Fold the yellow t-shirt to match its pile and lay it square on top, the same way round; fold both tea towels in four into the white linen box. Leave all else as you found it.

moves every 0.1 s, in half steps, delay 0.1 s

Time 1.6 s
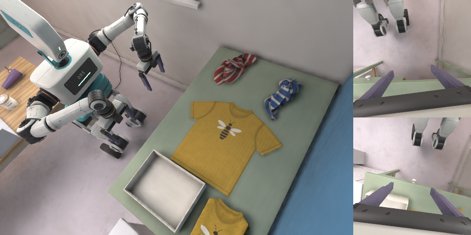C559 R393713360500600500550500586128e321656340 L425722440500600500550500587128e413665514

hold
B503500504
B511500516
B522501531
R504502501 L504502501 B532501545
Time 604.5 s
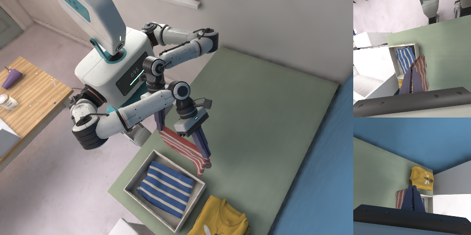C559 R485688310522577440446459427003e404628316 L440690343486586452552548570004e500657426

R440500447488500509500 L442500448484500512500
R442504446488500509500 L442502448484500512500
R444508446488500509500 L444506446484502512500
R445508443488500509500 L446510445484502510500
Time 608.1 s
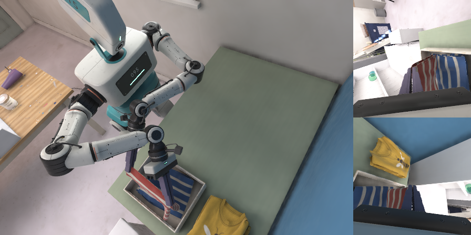C559 R451702274509563423455433440003e379635301 L406703308467561428537579549004e482678407

hold
hold
hold
hold
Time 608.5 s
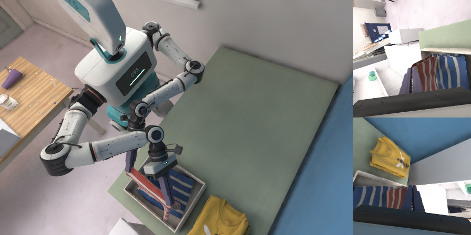C559 R451702274509563423455433440003e379635301 L406703308467561428537579549004e482678407

hold
hold
hold
hold
hold
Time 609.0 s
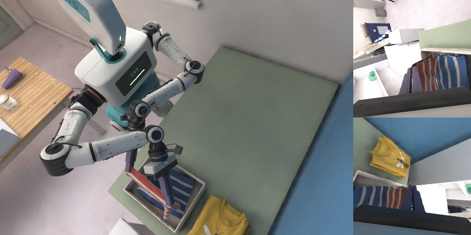C559 R451702274509563423455433440003e379635301 L406703308467561428537579549004e482678407

L500500498
L496500493498500500500
L493500487497500503500
R501502498 L489502482495500505500e493506496
R501504498 L489504480493500506500e493510498
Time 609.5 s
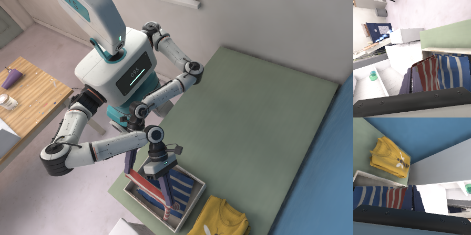C559 R451702274509563423455433440003e379635301 L405704305466559426536580548004e481679406

R501508498 L491506480491500506500
R502508500 L492510483491500506500
R502510500 L495510487491500506500
R502510500 L495510489491500506500
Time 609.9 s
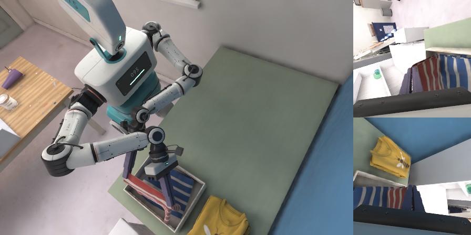C559 R452704274509563423456433440003e380636300 L403705301464552423532585543004e479683406

R502512500 L498512490491500506500
R502512500 L499514494493500506500
R502514500 L500516500495500503500
R502518501499500502500 L501516504
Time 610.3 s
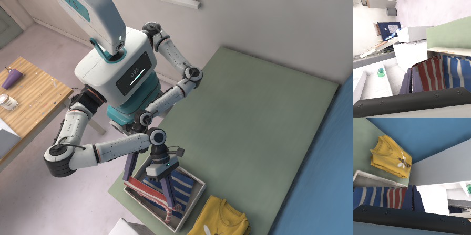C559 R452707273509563423455433440003e381637300 L403709300462547420529588538004e479689408

R505522503 L504518507
R505524505496500501500e515526494 L507522511
R506526507496498501500 L509524512
R508526506497498503500 L512526514502500500500e513506513
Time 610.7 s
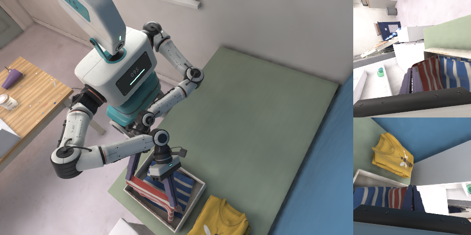C559 R453712275508561421457431442003e384641299 L404713302462547420529588538004e480692410

R509522510 L512524516504500499500
R509520512498500500500 L512520516503500497500
R509518512498500500500 L512518518505500497500
R512518514 L513518520505500497500
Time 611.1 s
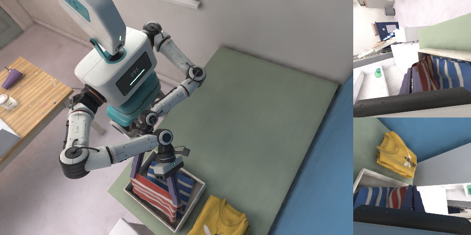C559 R455717277508560421458430443003e390643300 L407718306463550422531586540004e483693413

R511512512 L512514516
R509508510499500502500 L507510511502500500500
L503504505502500500500
L502502501
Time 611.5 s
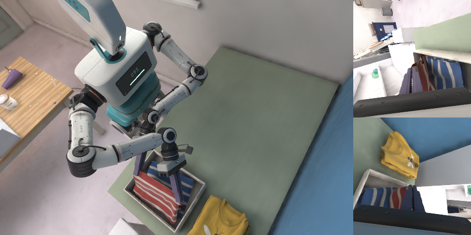C559 R457719279507560420458429443003e393645301 L409720308464552423532585542004e485693414

R500500500
hold
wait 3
R502496501 L503494505
R505494505 L507486511
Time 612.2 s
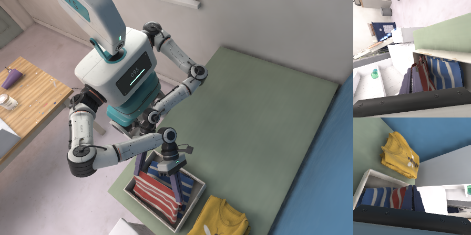C559 R457719279507560420458429443003e393645301 L409720309464552423532585542004e485693415

R509492510 L512484516502500500500
R511492512 L515484521
R512496514 L516490523501502498500
R512502516 L516498523503502497500e519482512
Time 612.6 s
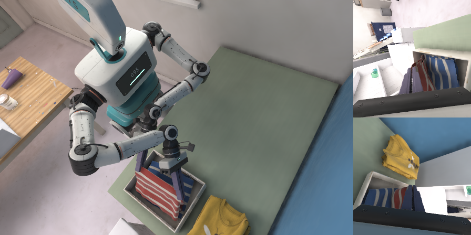C559 R459718282507560420458429443003e396644303 L412717313464553423533584543004e489691418

R512508516 L516506523505500497500
R512516516 L518514522507500496500
R514520515 L518522522507500494500
R514524515 L516526523507500494500
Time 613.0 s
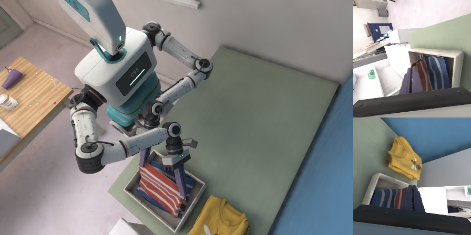C559 R462721285507560420458429443003e400646304 L416720318466558426535581547004e492689420

R512524516501500498500 L513526521509500494500
R512522516 L515528519511500493500
R512522514 L514528517511500493500
R510524514502498500500 L512526518509500494500
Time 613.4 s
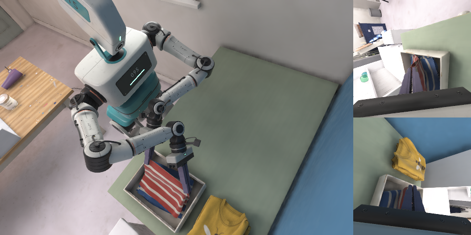C559 R464726289507560420457430443003e404649306 L419726322469564430539576552004e494688422

R507520511 L510522514507500494500
R506514507 L506518509507500494500
R503508503
hold
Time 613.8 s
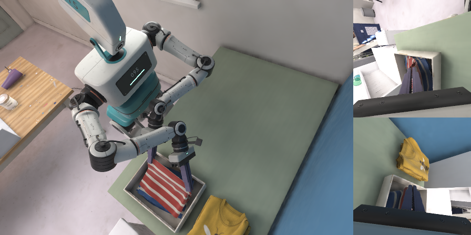C559 R466729291508561421458430442003e406651307 L421729324472569433542572556004e494688422

hold
hold
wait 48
R502506501 L500506502
R503510503 L503510503
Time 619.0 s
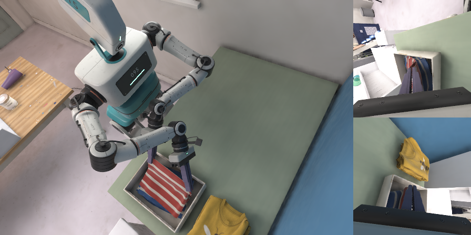C559 R466730291508561421458431442003e406652307 L421730324472569433542572556004e494688422

R503514503501500498500 L504516507501500498500e502496501
R505518505 L504520507503500497500
R505520505 L506522507505500497500
R505520505502500500500 L506522507505502497500
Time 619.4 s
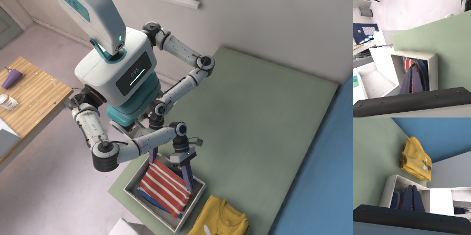C559 R467733292508562422457431441003e408654307 L422734326473570434543570557004e494688422

R503520503 L503522505505502497500
R503520503501500498500 L503522503
R503516503 L502518501503500497500
R502510501502500500514 L500512502501498498513
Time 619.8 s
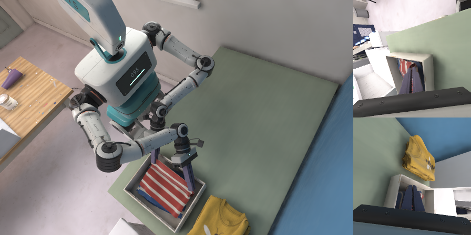C559 R467737293509563422456433441003e409657308 L423738327474573437545567559004e494689422

hold
R497500497 L498500499
R497498497 L497496497
R497496497 L497496497
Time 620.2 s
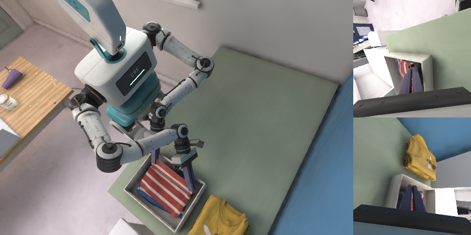C559 R467738292509563423456433440017e408657307 L422739326475573436544567559017e493690422

hold
R498498500 L500498500
R499494506 L501494504
R499490513 L504488509
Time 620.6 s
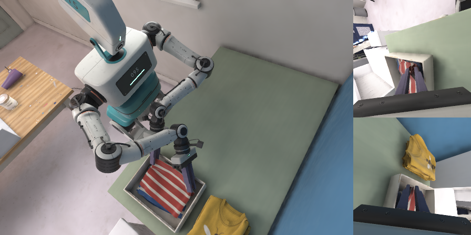C559 R467737293509563423456433440017e408656307 L422738327475573436545567559017e493689422

R498484519e508486508 L506482515
R497480521 L509478519
R498478525 L510474522
R497478530 L510472524
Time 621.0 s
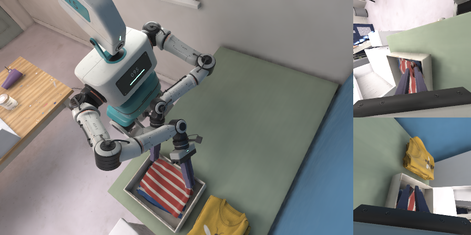C559 R466733297509563423456433440017e409653308 L424733331475573436545567559017e496687425

R497474532 L510472524
R497472532500500500503 L510470524502500500503e518474514
R495466530 L510462524e518470514
R496460528500500500508 L510454522500502500508e516470515
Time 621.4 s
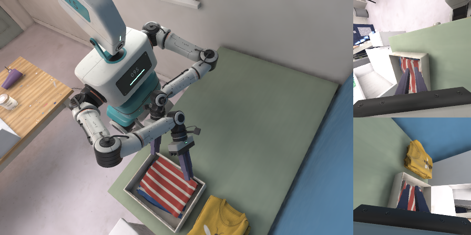C559 R465726304509563423456433440017e410650310 L426726336475573437545567559017e500682428

R497458523 L509456520
R498466519 L506462515
R500480510 L502480508
L500494502
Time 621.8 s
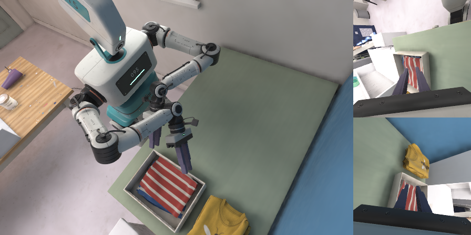C559 R465719309509563423456433440025e410646311 L427718340474573437545567559025e502677430

L500500500
hold
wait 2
R496486499503502497504 L512494514503500497504
R489472497509502496511 L525486529507498494512
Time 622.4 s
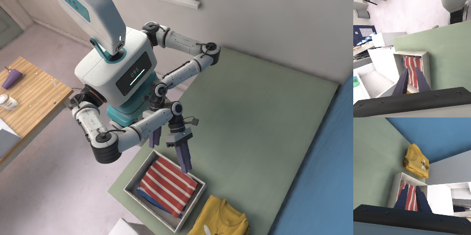C559 R465718308509564424455434440025e410645311 L429717341475574438546566560025e503676431

R481460496515502494500 L540476546510498491500
R472452496519502493519 L549472558514500488519e522452538
R468448495521504493500 L554472563515500486500e522448542
R464450496521504493507 L554472563515498486507
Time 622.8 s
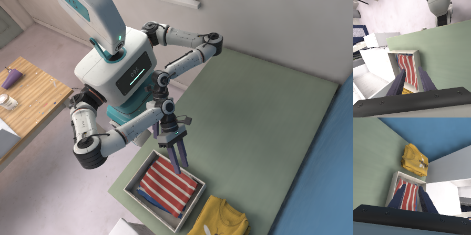C559 R459708307511573433451445432044e397640305 L439712353482581444550557566044e507667439

R460456495519504493500 L555476565516498488500
R458460496519504491508 L557476564516500488508
R454470499521504493500 L557478564515500486500
R452476497521504493506e426498485 L555480565515498486506
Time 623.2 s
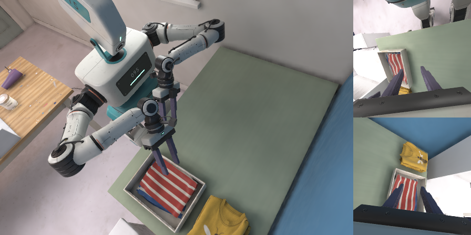C559 R450699307515582445446460426059e379639299 L451706367490588453554544571059e510660450

R450482496519504495500 L557484566516498488500
R446486499518504498507 L557486566516500488507
R442488500516504500500 L557486566514500488500
R436490499516502500506 L559484566511500487506e501482565
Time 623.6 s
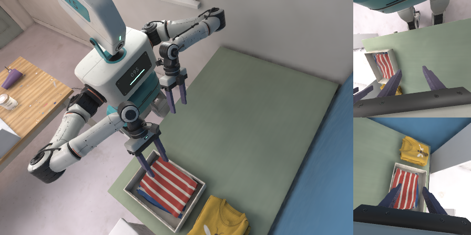C559 R438695306516589456443472423072e363641297 L463702382499593462557532576072e512656463

R430490500516502500500 L558486568513500487500e499482564
R427490503516502500506 L558488568514498488506
R423492504516502500500 L559490566514498488500
R417494504516502500507 L559490566514500488507
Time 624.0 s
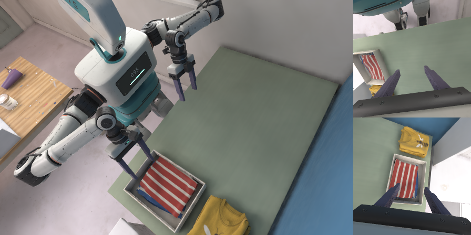C559 R421693307517593468442483420084e344648297 L476700397507595471559520578084e511654478

R410496503516502500500 L558490568512500489500
R409496506516502500506 L558490568512498489506
R405496507516502500500 L560492568513498487500
R405498507517502502503 L557494566513500487503
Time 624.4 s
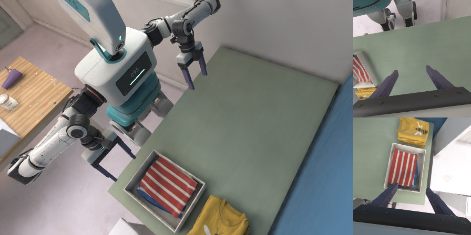C559 R401692308518596480441494419097e324660304 L489698412515597479560508580097e508655492

R419500505515502503500 L546496555510500491500
R441500504509502502500 L534498539507498494500
R469500501505502503500 L519500520
L505502505501500498500
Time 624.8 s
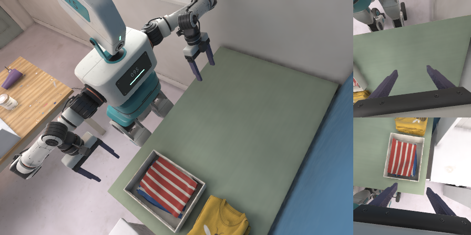C559 R388692309518598487441500420100e314669310 L496697421520597484560501580100e505656500

R500500498
hold
hold
hold
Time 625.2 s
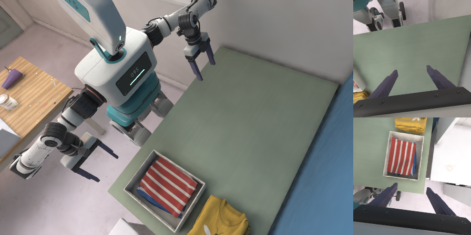C559 R388692309517598488440500420100e315669310 L496697421520597484560500580100e505656499

hold
hold
hold
hold
